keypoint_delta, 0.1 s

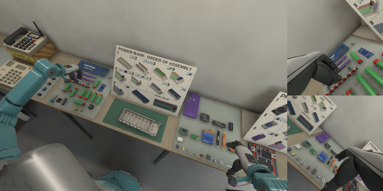R 381 613 76, 0 100 0, 33 0 94, 96, tips 15 -12 123, 21 106 124, 4 106 125. L -358 693 521, 1 100 -1, -35 0 -94, 8, tips 15 -35 125, 21 -58 125, 4 -58 125. Base. Camera 1620, 4 86 52, 100 -5 0

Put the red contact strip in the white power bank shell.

R500500500t500500500 L475507521499500505496500496t500500499i500501500m500499499 B500500500
